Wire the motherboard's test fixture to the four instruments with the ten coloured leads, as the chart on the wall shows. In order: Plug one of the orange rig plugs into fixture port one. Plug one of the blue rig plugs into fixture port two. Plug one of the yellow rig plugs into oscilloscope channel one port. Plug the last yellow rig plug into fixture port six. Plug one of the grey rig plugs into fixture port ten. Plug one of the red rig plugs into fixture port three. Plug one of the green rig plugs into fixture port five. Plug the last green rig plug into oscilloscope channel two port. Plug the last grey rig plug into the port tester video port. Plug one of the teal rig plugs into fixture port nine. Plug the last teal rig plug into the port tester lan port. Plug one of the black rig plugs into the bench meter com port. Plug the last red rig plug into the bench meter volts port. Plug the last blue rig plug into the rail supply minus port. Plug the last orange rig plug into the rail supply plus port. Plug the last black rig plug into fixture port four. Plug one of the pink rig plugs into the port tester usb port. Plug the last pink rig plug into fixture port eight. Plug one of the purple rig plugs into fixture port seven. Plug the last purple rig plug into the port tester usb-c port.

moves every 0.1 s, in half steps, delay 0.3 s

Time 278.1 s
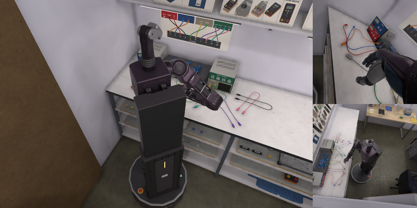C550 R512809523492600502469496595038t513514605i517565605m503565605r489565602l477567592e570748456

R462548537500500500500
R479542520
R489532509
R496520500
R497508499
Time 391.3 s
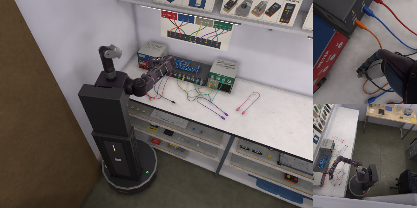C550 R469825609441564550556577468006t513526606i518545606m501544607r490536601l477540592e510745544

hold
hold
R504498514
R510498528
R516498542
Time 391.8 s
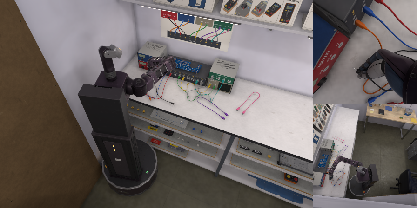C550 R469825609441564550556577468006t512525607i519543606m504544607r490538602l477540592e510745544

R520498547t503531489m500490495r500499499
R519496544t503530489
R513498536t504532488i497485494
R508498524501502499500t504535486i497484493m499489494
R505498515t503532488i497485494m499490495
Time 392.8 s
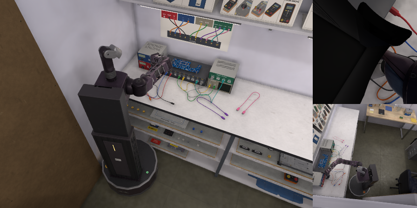C550 R475825622442564550556576468006t511524607i520542605m505544607r490538602l477540592e504751548

Rt509538484i496486493m499487493
Rt509535487i499486494m501487494
Rt510537485i498485492
Rm502486493
Rt510531488i498487494
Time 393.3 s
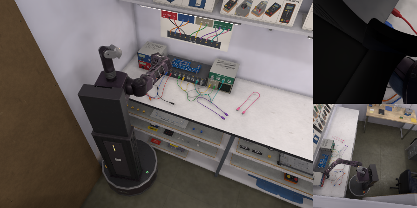C550 R476825623442564551556576468006t505525606i518541605m500546608r490537601l477540592e503751549

R499498501t513532487i498486493m496482490
R500498506t516532487m496481489
R503498508i498485492
R505498512t516532487i498483492m501480489r499503502
R508498515t517536484i497482491
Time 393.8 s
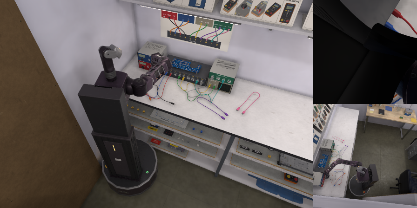C550 R476825624442564551556577468003t502529605i517541605m505548609r490536600l477540592e503751549

R508498518t518538481i497482490m502478487r500501501
R507496517t520541479i497481490m502479489r501498500
R505494515t522540479i497483490r501497499
Rt526539480m503474485
R502498507i498485492
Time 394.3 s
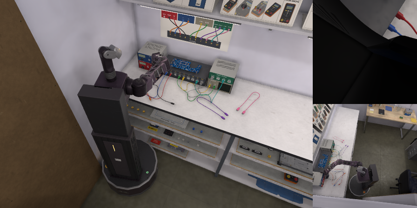C550 R477825626442564550556576468001t498531603i518538604m503550610r490536601l477540592e501753550

Rt528538480
hold
Rt529539479
R500498506t529537481i498487493m502479488
R499498499t529535483i498488494m502479489r501499499
R492498488t529534484i498489494e511484497
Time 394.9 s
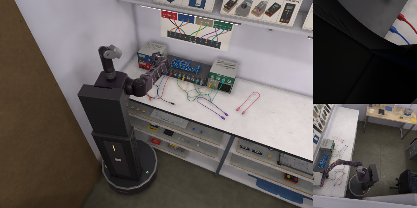C550 R478825626442564550556576469000t497531603i517536603m503550610r490536601l477540592e500753550

R486498474t528533485
R480498466t526533485i498489494m502480489
R481498464t522531486i497487493m503475486r499502501
R483496471t503528486m503482491
R486498477r499502501
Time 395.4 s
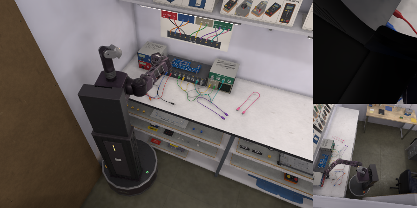C550 R476825623442564551556576469002t507531605i519541605m502551610r491534600l477540592e503751549

R491498486t500520492i498488495m503484493
Rt502519492
hold
hold
R497498497
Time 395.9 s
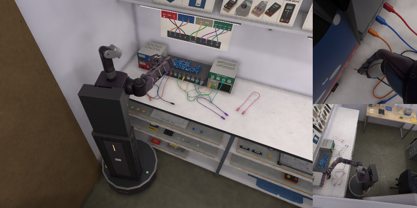C550 R473825618442564551556576468000t511535605i516540605m499551610r490535600l478539591e506748547

Rt504518493i502493497m505487494r499504502l499503501
R500498500t503504498i502503501m504496496r499511503l497511502
Rt503487500i501519502m503508496r498523503l498520501
Rt502480500i501522502m501511496r499523502l499523500
R494494495t502480499i501521500m501511496r500524500l501516499
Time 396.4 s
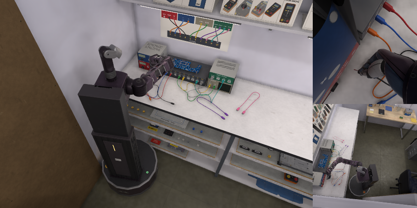C550 R473824618442564551556576468000t511534605i517538604m500551610r490536601l477540592e506748547

R491482486t500490499i500512499m502507496
R487466475r501514499l501503499
R484450464m501497498r502511499
R481442461m500495498
R482444463m500493499r502506500e520456483
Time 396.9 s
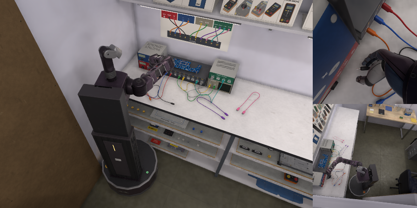C550 R472823616442564551556577468039t513515604i518563605m504570605r489562601l476564592e507747547

R484452470m499492499r501504501e513458485
R487464478m499492500
R491476484m499494500r500501501
R494486492m499499501r499496501
Rm500502501r499494501
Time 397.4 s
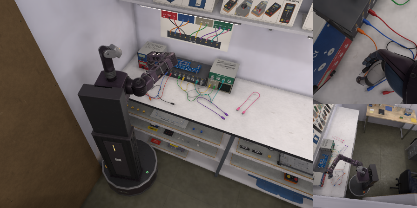C550 R469810608442564551556577468037t513515604i517564605m504565604r491570601l477566592e512736543

Rm500502501
hold
hold
hold
hold
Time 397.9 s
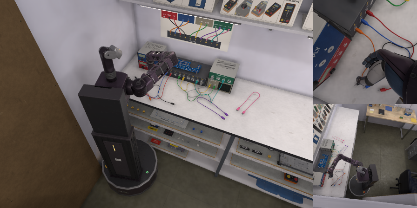C550 R468808607442564551556576468036t513515604i517564605m504563605r490565602l477566592e513734542

hold
hold
R489486488
R479472476499498501500e482432502
R481446483497492495500e461398508
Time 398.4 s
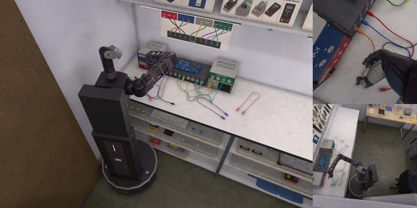C550 R468808607442564551556576468036t513515604i517564605m504563605r490565602l477566592e513734542

R485422502493484483500e457412509
R480406528487466470500e443440519
R473402548483448456500
R460410542484442448500
R450432514490448451500
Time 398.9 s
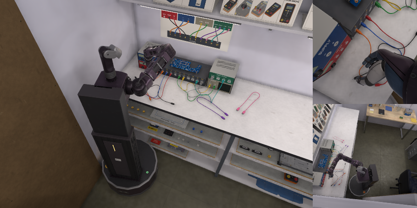C550 R465799605442567546561573470036t513515604i517564605m504563605r490565602l477566592e507720543

R453452490495460461500
R462468477498472472500
R475482480501484484500
hold
hold
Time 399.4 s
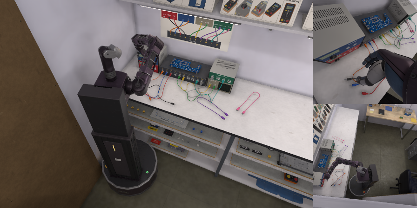C550 R456780609460590516591541497036t513515604i517564605m504563605r490565602l477566592e488710549

hold
hold
R497500497
R497508497e497506500
R499522499e497520500
R499536499e499536499
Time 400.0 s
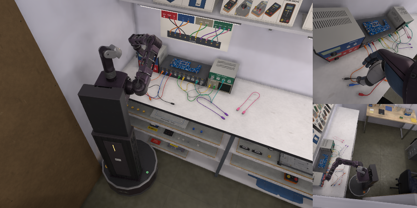C550 R454779608464592514593537501036t513515604i517564605m504563605r490565602l477566592e485707549

R499548499e500548500
R497560497e500556503
R497558497e500554503
R499550499e500550503
R499542499e500546500
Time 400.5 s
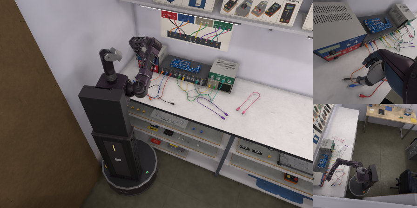C550 R454786607464592514593537501036t513515604i517564605m504563605r490565602l477566592e485713549

R499544499e500546500
R497542497e500546500
R496544499e500546500
R497542500e500544500
R499542499e500544500
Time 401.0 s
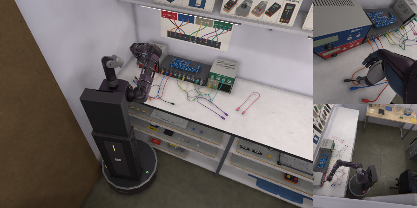C550 R454799607464592514593537501036t513515604i517564605m504563605r490565602l477566592e485726549

R499532499e500538497
R497520497e500528497
hold
hold
R499500499
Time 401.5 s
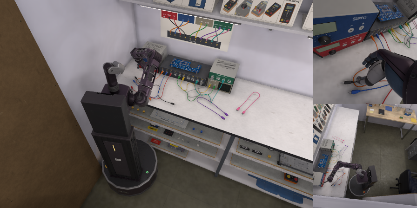C550 R454809607464592514593537501036t513515604i517564605m504563605r490565602l477566592e485737549

hold
hold
R490496496501492493500t500503500i500497500m500498500r499496500l500497500
R480492495501482484500t500506500m500499500
R468494493503470473500t500503500m500498500r500497500
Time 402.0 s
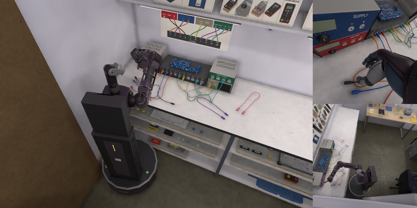C550 R454810608464592514593537501036t513515604i517564605m504563605r490565602l477566592e485738549

R461502492508462464500t500507499i500497500m500498500
R454518488516452455500t500499500i500501500m500501500
R453534487519446452500t500507499i500496500m500499500
R458550487519450458500t500497501i500500501e440512513
R468560490517462469500m500499500e467538522
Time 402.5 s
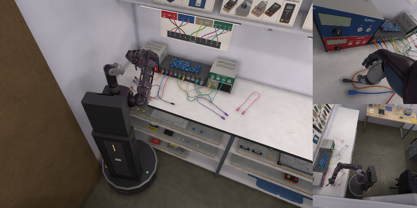C550 R449810607480597511596517523027t513521604i517560605m504561605r490561602l477563592e478736550

R483556492512480484500i500502500e496552526
R493544496e510548522
R499524499e511530512
R499510499
hold
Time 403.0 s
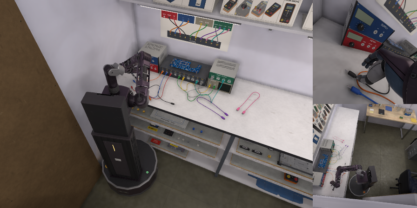C550 R442822605502598521584488552029t513519605i517560606m504560605r490561602l477563592e467741554

hold
R495508506t500506500i500495500m500496501r500495500l500495500e505516507
R491520510e501530511
R491530513i500495500m500495500r500494500l500495500e501540514
R492534512t500505500i500495500m500494500r500494500l500495500e498538511
R493530507t500504500i500495500m500494500r500494500l500495500e499534510
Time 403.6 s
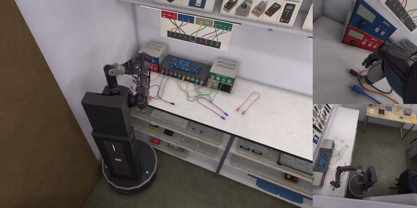C550 R442825605502598521585487552028t513519605i517560605m504560605r490560602l477562592e468745556

R495524503t500505500i500495500m500495500r500494500l500495500e502528507
R497514500t500505500i500494500m500494500r500494500l500495500
R499508499t500505500i500494500m500494500r500494500l500495500
Rt500502499i500498499m500499499r500494500l500493500
Rt501513496i500493498m500495498r500497499l500493500
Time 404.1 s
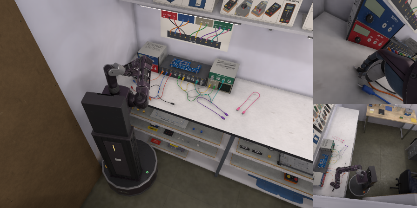C550 R440832608502598521585488552012t513527605i517552606m504551606r490550602l477553592e468754559

Rt502523491i499488495m500493496r500495498
Rt503529488i499484494m500491496r500494498
Rr500495498
Rl500499500
hold
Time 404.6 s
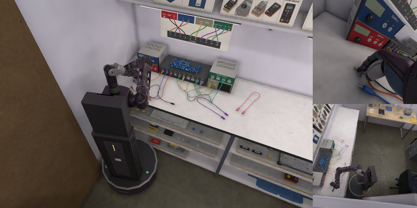C550 R441832608502598521585487552007t513529605i518549606m503549606r489548603l477544592e468755559

hold
R497500497
R496496499499498501500
R496494507499494501500
R498492517500490500500
R500496527501488501500
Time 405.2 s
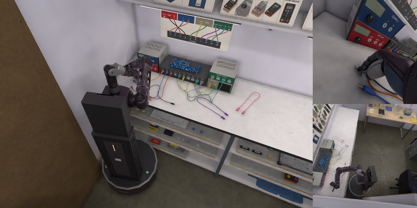C550 R441832608502598521584487552006t513531605i517550606m503549606r489547602l477543592e468755559

R499500531501486501500
R500504527500486500500
R500506518501490499500
R498504509501494499500
hold
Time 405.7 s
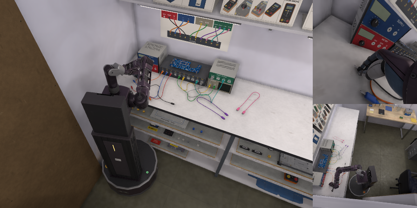C550 R440832613499598521580488559006t514531605i517550606m503549606r489544601l477543592e469755559

hold
R499502499
hold
Rm501490496
Rt501518492i500488495m501494497r500502500l500503500
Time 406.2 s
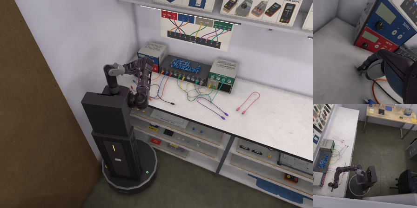C550 R440832616499598521577487563006t514531605i517550606m503549606r489544601l477543592e470756559

Rt499504498i500498498m501501499r500508501l499507500
Rt498493500i501504499m500506499r500509501l500513500
Rt498492500i500505499m500506499r500509501l500510500
Rt498491500i500505500m500506500r500506500l500507500
Rt498491500i500502500m500502500l500504500
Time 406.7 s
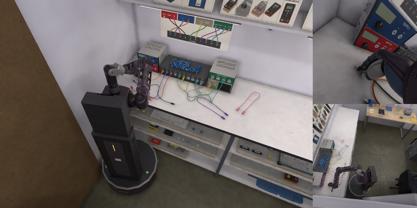C550 R440833615499598521577487563007t514531605i517551606m503550606r489546601l477545592e470756559

Rt498492500
Rt498493501
R499500499
Rt499495501
hold
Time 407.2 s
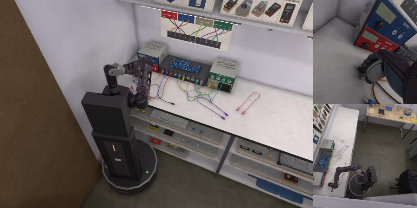C550 R440833616499598521577487563020t513524604i518556605m503556605r489556602l477557592e470756559

hold
R499502499500508500500t500502501i500495500m500495500r500496500l500494500
R500504497500514500500t500503501
R500504497500512500500t500504500i500495500m500495500r500496500l500494500
R501506501t501505500i500495500m500495500r500495500l500494500
R501506501t500506500i500495500m500495500l500494500
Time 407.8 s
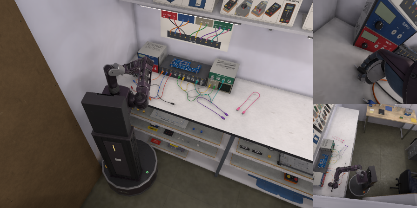C550 R440832616499598521579488560018t512523604i518554605m503554605r489554602l476555592e470757559

Ri500495500m500495500r500495500l500494500
Rt500502500m500495500r500495500
Rt501508498i500496499m500499499r500493500l500497500
Rt502517494i499492497m501497498
Rt503527489i499488494m501495496
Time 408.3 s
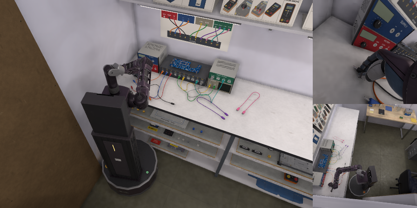C550 R440832615500598521581488557010t512526605i518548606m503547606r489548602l476546592e469757560

Rt503528488i499485493m501492496r500498500l500498500
hold
R501500501m500492497
R503482500
R507460498499504501500i497485494e508466491
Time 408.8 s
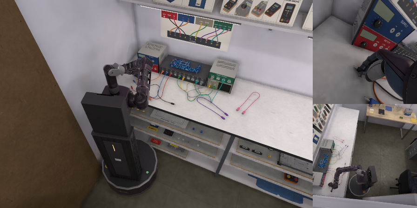C550 R440833615500598521581488557007t513528604i519547606m504547605r489542602l476543592e469757560

R518436492493516510500t502523491i497487495m501493497e518452486
R532424486488534519500t502520493i498488496m501494497r501498499e524440479
R546434479482554532500t502521492i500487495m501493497e533444476
R557450476480568544500t502523491i500485494m500492497e548460476
R562472475483574552500t502526489i499483493m500491496r500498500l500499500e571484478
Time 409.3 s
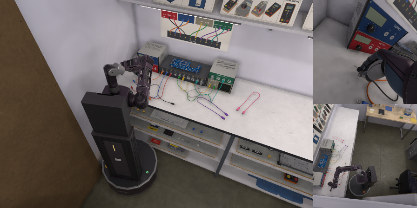C550 R443824615497598518585493552007t513529604i517548606m503547606r489542603l476542592e470752558

R564486474489576554500t503527488e592508478
R565500475497576554500
R563512478504574552500t502524490i500484494m501492496
R555524487510566546500t501521492i501485495m501493497
R544534493510554536500t501520493i502486495
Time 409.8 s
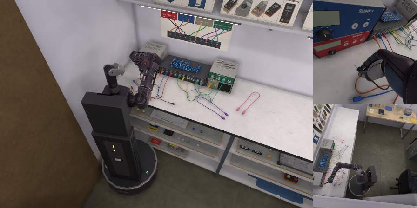C550 R456816609468593517594533497006t513529605i516549606m502547606r489541603l476541592e485745552

R530536503508534521500
R519534509i500485495r500498499l500499500
R508522510501504501500
hold
hold
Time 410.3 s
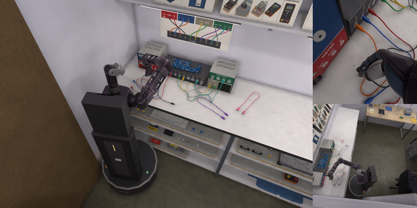C550 R467822608454578542570561462007t513528605i519548606m503547606r489541603l477541592e504752545

hold
hold
R505496512
R512496529
R518496543
R520498547
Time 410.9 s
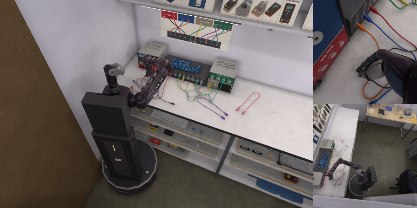C550 R468824609454578542569561462007t513527605i520547607m503546606r489540603l477540592e504754546

R518496543t502526490i497486494m501492496
R515498535t502528488i497484493m501491496e480508514
R508496524t503530487i497483493m501490496
R505498515t502523491i497487495m501492497
R503498508i496488495
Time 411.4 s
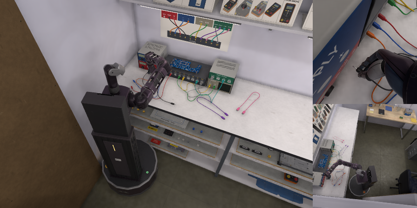C550 R472824618454578542569561462007t513527605i519547607m503546606r489540603l477540592e501757549

R503500505i497487495
R503500505
R503500505
R503500503r501496498
Rt502526490i498485494m500491496
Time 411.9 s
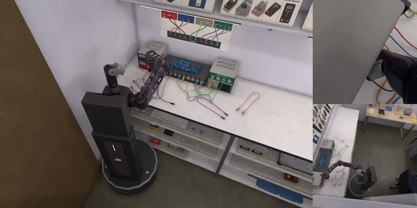C550 R474823622454578542569561462007t513527605i518547607m504546607r489540603l477540592e498758551

Rt503528488i498484493
Rt503531486i498483492m500490495
Rt503531487
R501498501t505537481i498479490m501488494r502495498
R505498507t505539480i496479490
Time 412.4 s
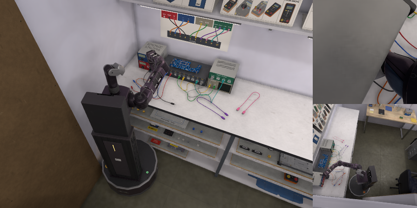C550 R475824623454578542569561462006t512527605i517546606m504546606r489540603l477540592e498759551

R505498512t505540479
R508500515i497478490
R508500515
R510498519
R508498521
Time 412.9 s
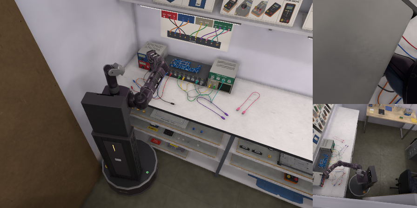C550 R475824624454578542570561462006t512527606i518546606m505545606r489540603l477540592e497760551

R508498521t507540479i498477489m499487493r501494497
R508498521
hold
hold
hold
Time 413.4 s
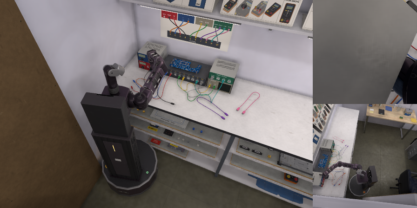C550 R476824625454579541570561462006t509528605i518546607m504546607r489540603l477540592e496761552

hold
R500500508503510500500
R496502504503514500500
R499500507497510500500
R503496508492500503500
